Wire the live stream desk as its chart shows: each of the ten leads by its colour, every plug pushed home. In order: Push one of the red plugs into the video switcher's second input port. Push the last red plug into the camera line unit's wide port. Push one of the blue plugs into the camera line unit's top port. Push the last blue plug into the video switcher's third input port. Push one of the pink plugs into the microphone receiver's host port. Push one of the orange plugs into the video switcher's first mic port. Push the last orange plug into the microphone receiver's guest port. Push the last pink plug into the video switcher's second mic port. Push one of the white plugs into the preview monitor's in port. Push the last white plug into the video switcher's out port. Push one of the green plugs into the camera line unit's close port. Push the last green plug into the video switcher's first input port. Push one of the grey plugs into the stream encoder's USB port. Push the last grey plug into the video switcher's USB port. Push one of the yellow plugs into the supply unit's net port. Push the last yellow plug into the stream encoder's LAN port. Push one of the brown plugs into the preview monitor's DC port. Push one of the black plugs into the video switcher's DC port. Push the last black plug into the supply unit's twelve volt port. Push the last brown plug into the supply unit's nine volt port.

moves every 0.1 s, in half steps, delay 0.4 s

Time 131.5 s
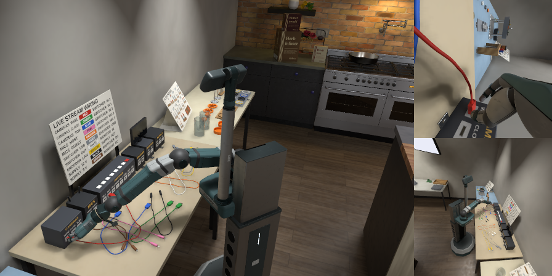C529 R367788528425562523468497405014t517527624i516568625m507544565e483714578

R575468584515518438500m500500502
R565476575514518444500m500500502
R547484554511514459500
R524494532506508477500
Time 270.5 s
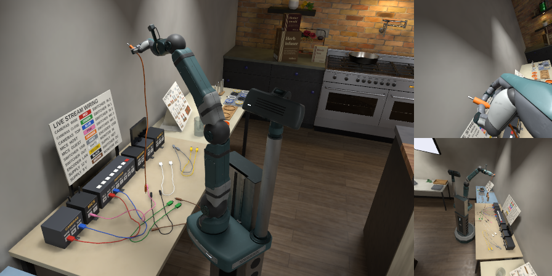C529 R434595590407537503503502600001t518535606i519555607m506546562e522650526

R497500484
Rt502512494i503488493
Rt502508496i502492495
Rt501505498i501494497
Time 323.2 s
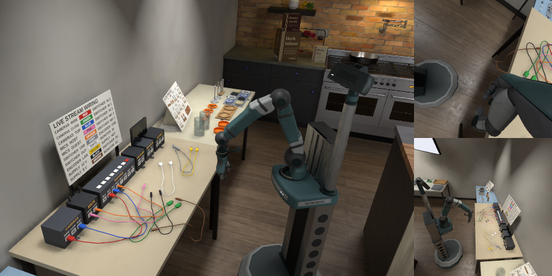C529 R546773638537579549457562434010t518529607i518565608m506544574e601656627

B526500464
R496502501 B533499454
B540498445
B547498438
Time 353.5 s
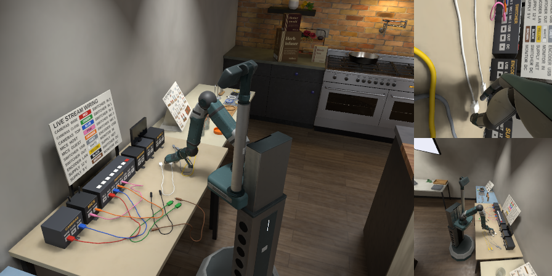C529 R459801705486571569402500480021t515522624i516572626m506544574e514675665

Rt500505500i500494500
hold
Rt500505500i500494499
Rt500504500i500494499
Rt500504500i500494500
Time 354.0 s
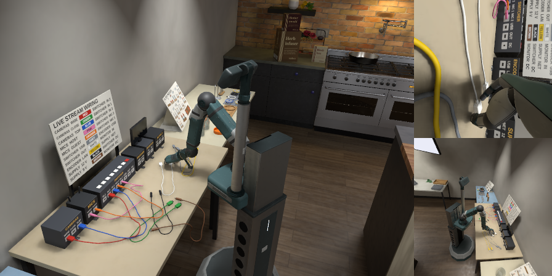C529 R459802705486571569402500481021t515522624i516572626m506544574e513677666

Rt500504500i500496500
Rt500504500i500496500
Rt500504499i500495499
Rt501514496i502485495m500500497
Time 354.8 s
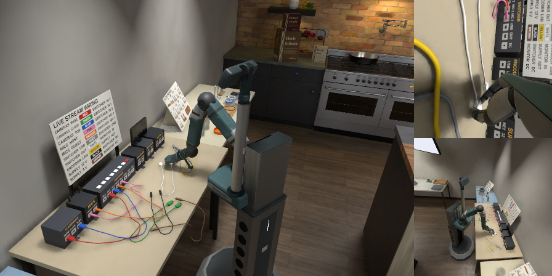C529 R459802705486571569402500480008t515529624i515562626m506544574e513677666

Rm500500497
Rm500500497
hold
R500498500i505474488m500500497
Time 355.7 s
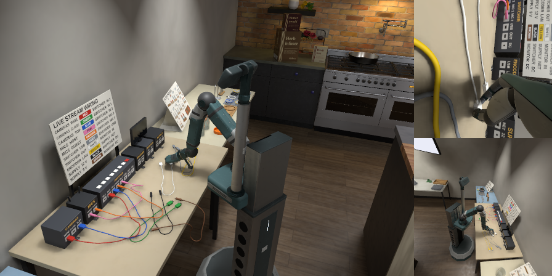C529 R459802705486571569402500480006t515531624i515561625m507544566e513677665

R504392457488492478500
R503384453485492476500
R503382453485492476500
R504378455487490476500
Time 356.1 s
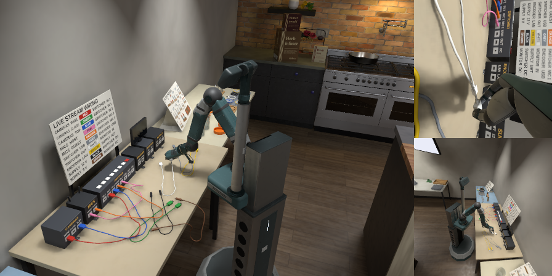C529 R460789701487573567403503477007t515531624i516560625m507545563e521668659

R504378455489490476500
R504378457490492481500
R502378459493492487500
R504378458497492493500
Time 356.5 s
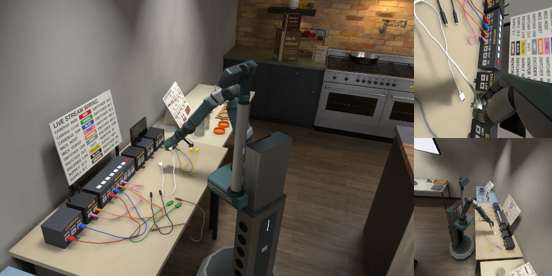C529 R461764690495580560406517470007t515531624i516560625m507545563e543654644

R504376458497492494500
R503376463498492498500
R502376469500494498500
R503374481500496498500
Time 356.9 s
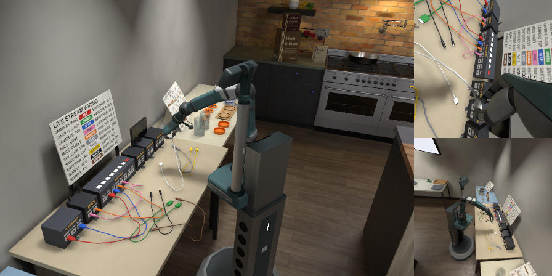C529 R462738681501583555411526463007t515531624i516560625m507545562e560650636

R500370490500498500500
R500372498500500502500
R500372500501500504500
R500372502503500507500
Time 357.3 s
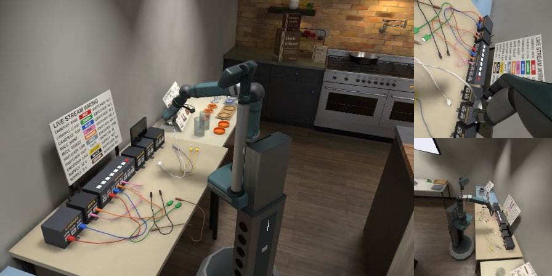C529 R463711674499584555413527458007t515531624i516560625m507545562e570650631

R502374502505500513500
R502374502506502519500
R502374502506502523500
R503374504509500525500
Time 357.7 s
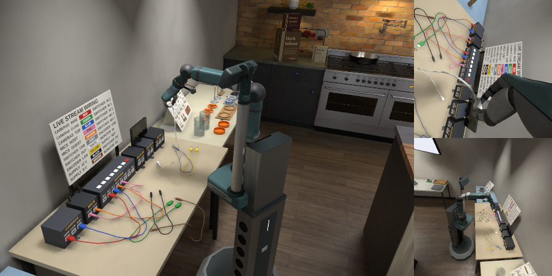C529 R463684673496583555413525457007t515531624i516560625m507545562e571650631

R505374503509500527500
R504376501509500527500
R504376501509500529500
R502376502513500534500
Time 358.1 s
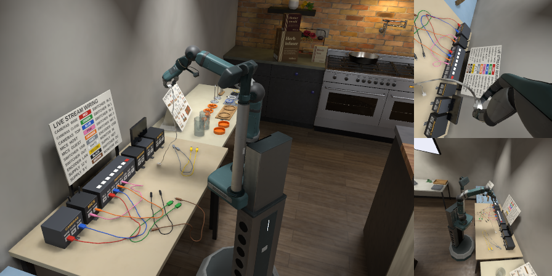C529 R463656672485579559410514458007t515531624i516560625m507545562e570650631

R502376502513500538500
R504376501514500540500
R504382501514500540500
R500406502512500530500
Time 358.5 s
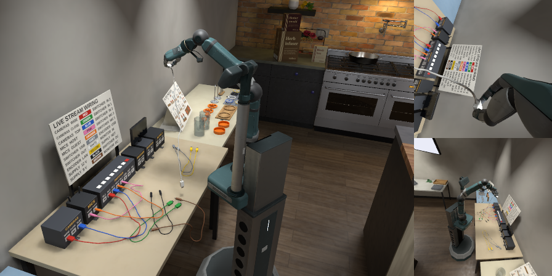C529 R464628673469570564409498459007t515531624i516560625m507545562e567650632

R500432502508500521500
R498464502504500511500
hold
hold
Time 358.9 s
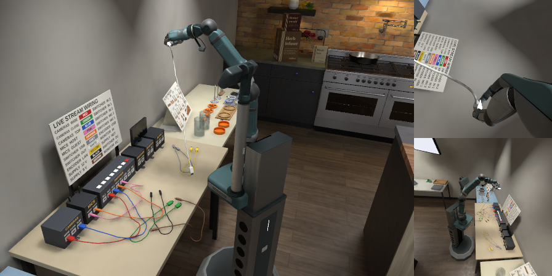C529 R464602673452553570412477458007t515531624i516560625m507545562e564650633

Rt504526490
R498500500
hold
hold
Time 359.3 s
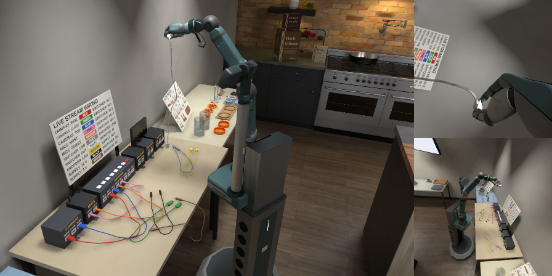C529 R464595673449547571414472457007t515531624i516560625m507545562e561650635

hold
hold
hold
hold
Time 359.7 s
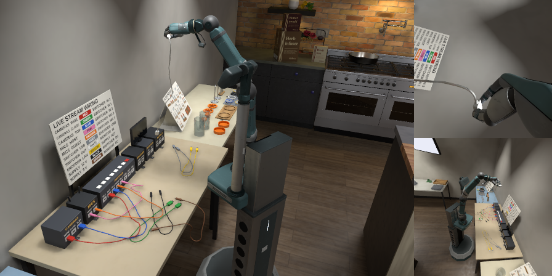C529 R464595673449547572414472457007t515531624i516560625m507545562e561650635

hold
hold
hold
hold
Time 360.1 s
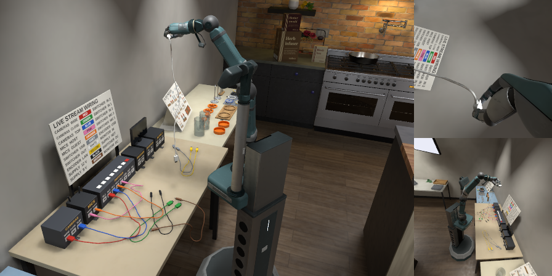C529 R464595673449547572414472457007t516531624i516560625m507545562e561650635

hold
hold
hold
hold
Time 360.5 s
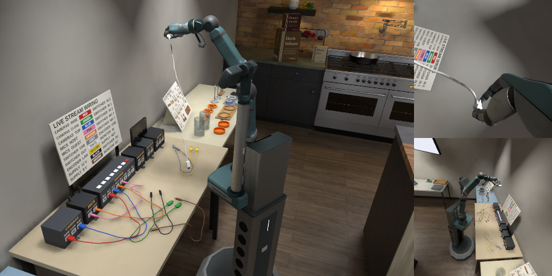C529 R464595673449547572414472457007t516531624i516560625m507545562e561650635

hold
hold
hold
hold
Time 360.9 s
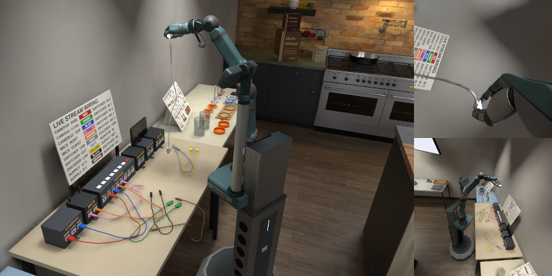C529 R464595673449547572414472457007t516531624i516560625m507545562e561650635

hold
hold
hold
hold
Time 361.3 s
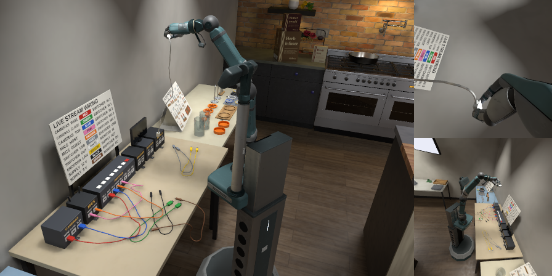C529 R464595673449547572414472457007t516531624i516560625m507545562e561650635

hold
hold
hold
hold
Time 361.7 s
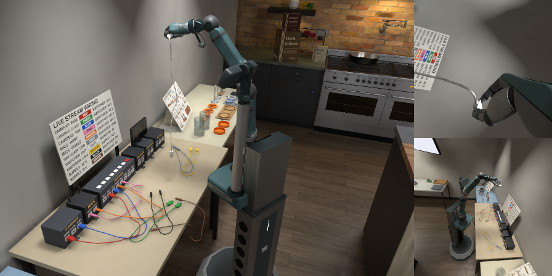C529 R464595673449547572414472457007t516531624i516560625m507545562e561650635

hold
hold
hold
hold
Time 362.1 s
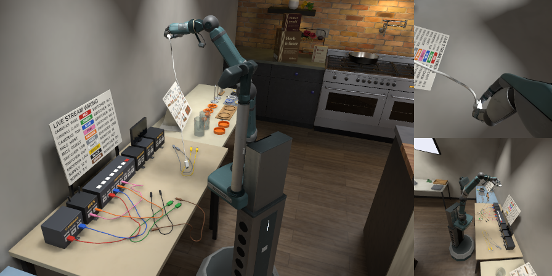C529 R464595673449547572414472457007t516531624i516560625m507545562e561650635

hold
hold
hold
hold
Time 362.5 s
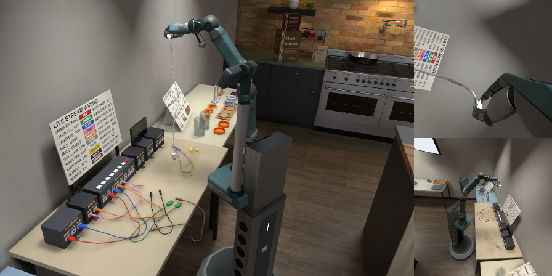C529 R464595673449547572414472457007t516531624i516560625m507545562e561650635

hold
hold
hold
hold
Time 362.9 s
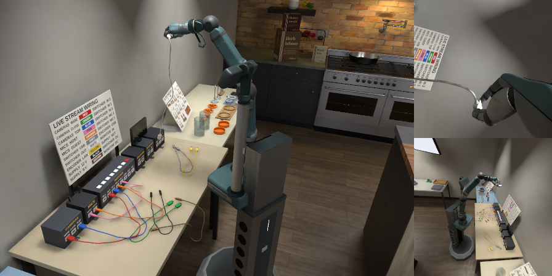C529 R464595673449547572414472457007t516531624i516560625m507545562e561650635

hold
hold
hold
hold
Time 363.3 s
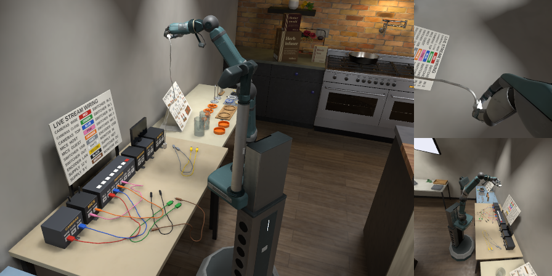C529 R464595673449547572414472457007t516531624i516560625m507545562e561650635

hold
hold
hold
hold
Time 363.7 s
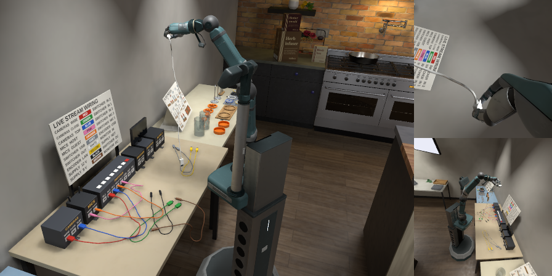C529 R464595673449547572414472457007t516531624i516560625m507545562e561650635

hold
hold
hold
hold
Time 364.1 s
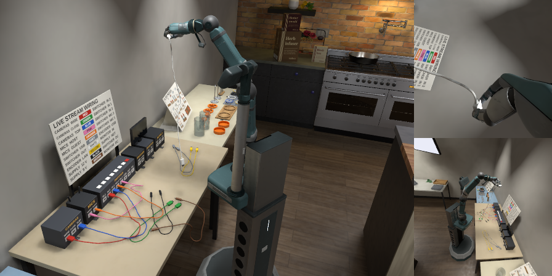C529 R464595673449547572414472457007t516531624i516560625m507545562e561650635

hold
hold
hold
hold
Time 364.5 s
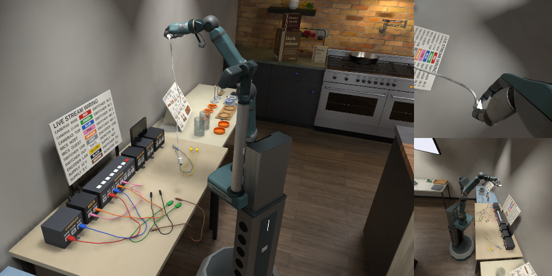C529 R464595673449547572414472457007t516531624i516560625m507545562e561650635

hold
hold
hold
hold
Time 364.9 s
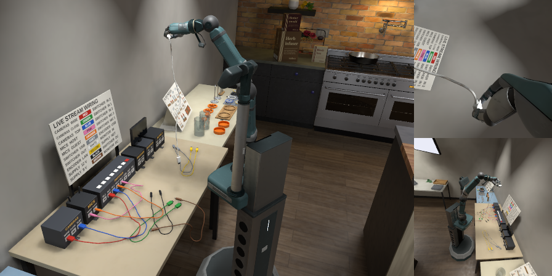C529 R464595673449547572414472457007t516531624i516560625m507545562e561650635

hold
hold
hold
hold
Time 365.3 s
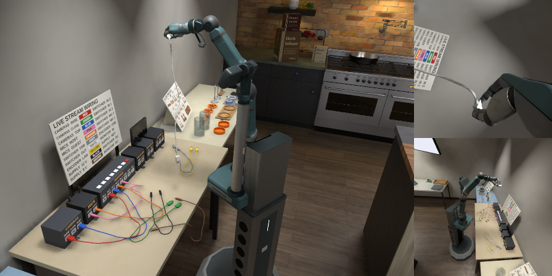C529 R464595673449547572414472457007t516531624i516560625m507545562e561650635

hold
hold
hold
hold
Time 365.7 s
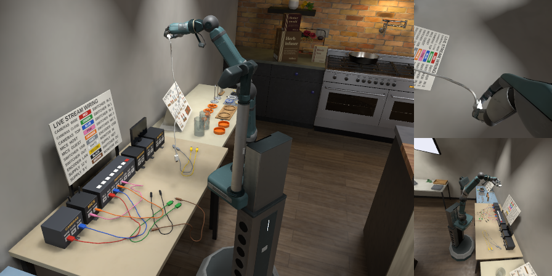C529 R464595673449547572414472457007t516531624i516560625m507545562e561650635

hold
hold
hold
hold
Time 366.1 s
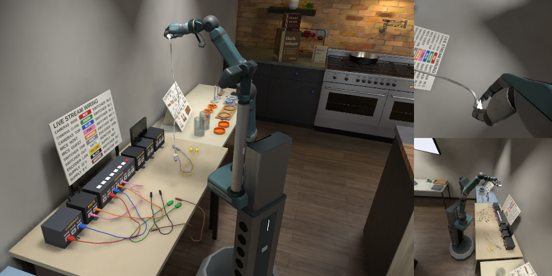C529 R464595673449547572414472457007t516531624i516560625m507545562e561650635

hold
hold
hold
hold
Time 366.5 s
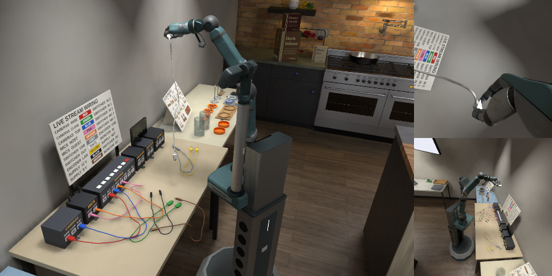C529 R464595673449547572414472457007t516531624i516560625m507545562e561650635

hold
hold
hold
hold
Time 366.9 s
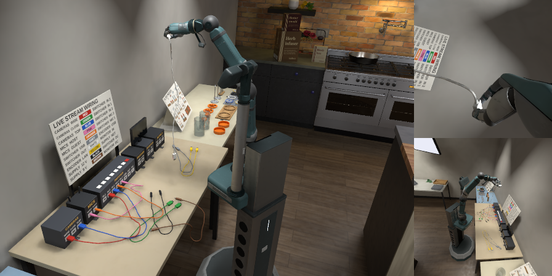C529 R464595673449547572414472457007t516531624i516560625m507545562e561650635

hold
R488500480501494504500
R473500454502486510500
R457500423502478512500
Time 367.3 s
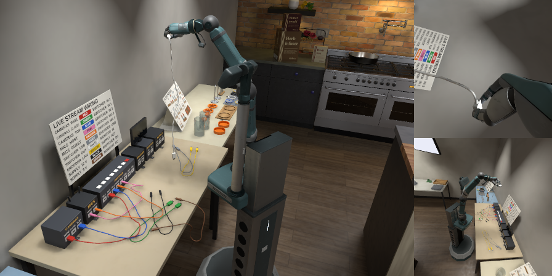C529 R464595673449547572414472457007t516531624i516560625m507545562e561650635

R447500400502472510500
R442502385500468510500
R447502378500468512500
R456500372500468510500
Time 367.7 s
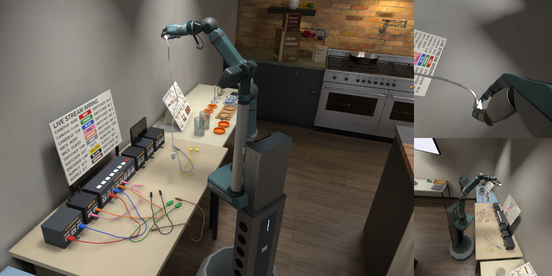C529 R460595666442544568419469451007t516531624i516560625m507545562e563650634

R465500368499468506500
R471500365497468505500
R479500364497468505500
R488500362497468507500
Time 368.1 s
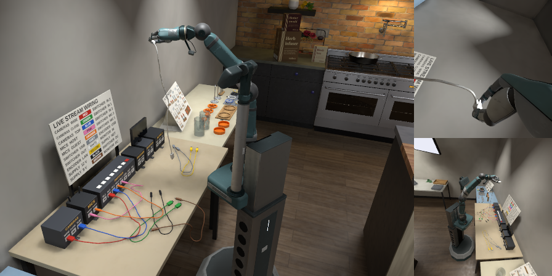C529 R447595642425539554434464434007t516531624i516560625m507545562e563650633

R497500362496470511500
R503500363496470509500
R511500364497470507500
R519500362497470507500
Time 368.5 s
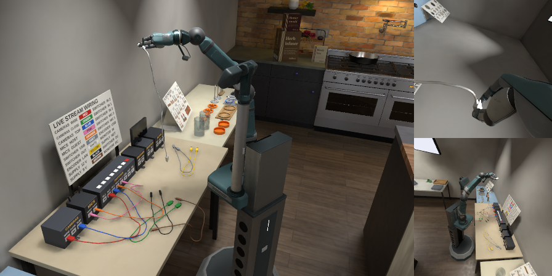C529 R441595615414536536451461422007t516531624i516560625m507545562e558650632

R525500363496470509500
R534500365493470507500
R541500370495472505500
R547500371497472505500
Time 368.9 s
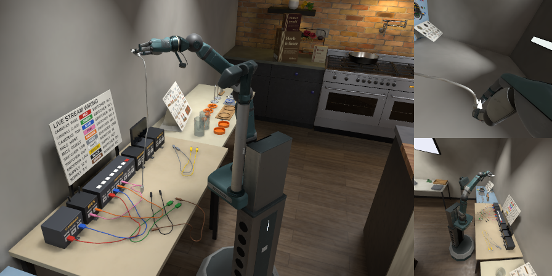C529 R441595586407532516471457415007t516531624i516560625m507545562e556651629

R552500376498472502500
R546498400498478500500
R533500429498484500500
R521500461
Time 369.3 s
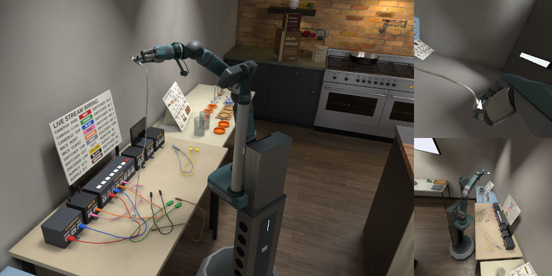C529 R448595559404528496490453412007t516531624i516560625m507545562e554651625

R512498486500496500500
hold
hold
hold
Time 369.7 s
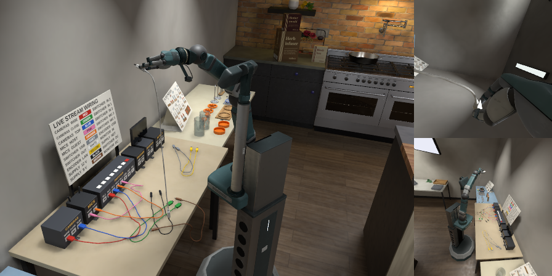C529 R455596540405527483502452412007t516531624i516560625m507545562e551652620

hold
Rt502526490 B499500499
B494500493
B485500481
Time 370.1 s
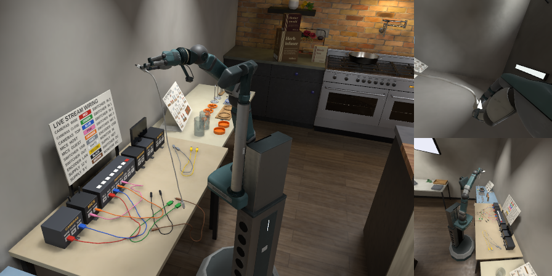C529 R456595539406527482503452412007t516531624i516560625m507545562e551653619

R502500498 B473501467
B461502454
R502500500 B452502443
B445503435
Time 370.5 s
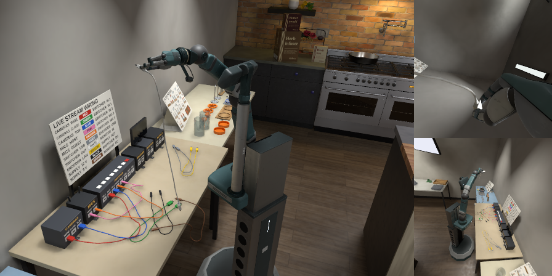C529 R456595540405527483502452412007t515531624i516560625m507545562e551653619

B440504429
R498498502500500500500 B438504426
B438504427
R498500500 B440504430
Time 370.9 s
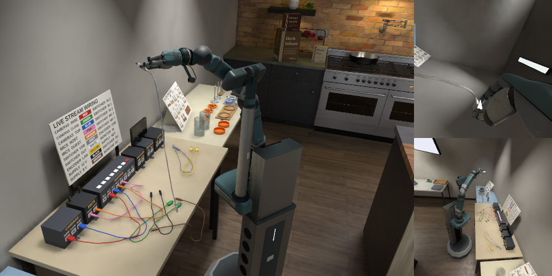C529 R456595544404527497489452413007t515531624i516560625m507545562e560653609

B445504436
B453503444
B463502457
R499500504 B473501470
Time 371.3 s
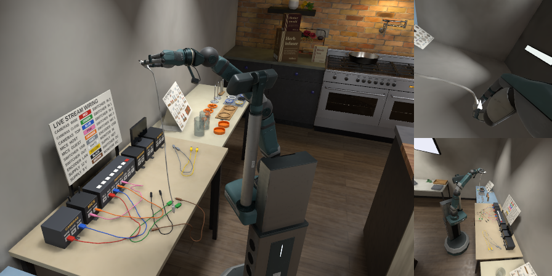C529 R457595550406527519470452417007t515531624i516560625m507545562e573653591

B484501483
R500500500 B497501492
B508501491
B518500480
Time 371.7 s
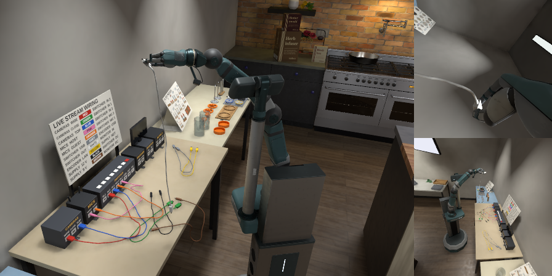C529 R458595554410527533457452423007t515531624i516560625m507545562e580653575

B527500465
R501500506 B536499455
R501500506 B544498445
B551497437
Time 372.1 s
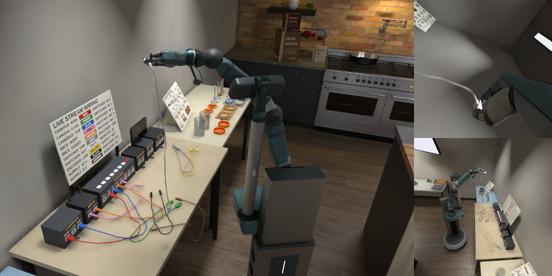C529 R458595558411527536455452424007t515531624i516560625m507545562e581653573

B557497431
R503498504 B561496426
B564495421
B566495419
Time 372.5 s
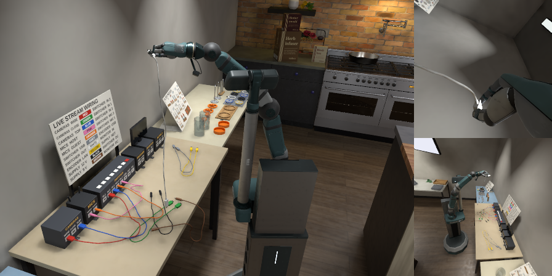C529 R457595595417527548445452431007t515531624i516560625m507545562e581653591

B567495421
B566495422
B564495425
B560495430
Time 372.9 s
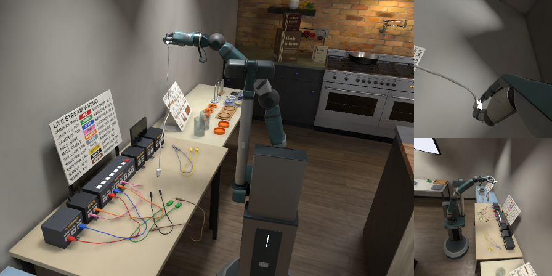C529 R467595653429527565431452445007t515531624i516560625m507545562e587653621

B555496436
B548497445
B541497454
R499500496 B532498463
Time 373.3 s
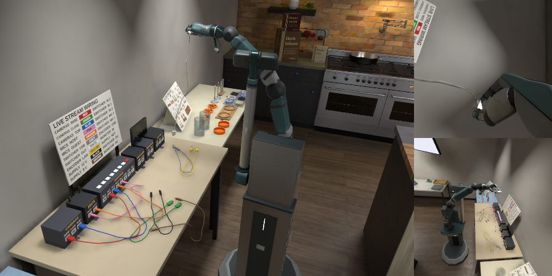C529 R491595711446527580420452463007t515531624i516560625m507545562e600653651

B524498475
B514499486
R497500494
B502499504
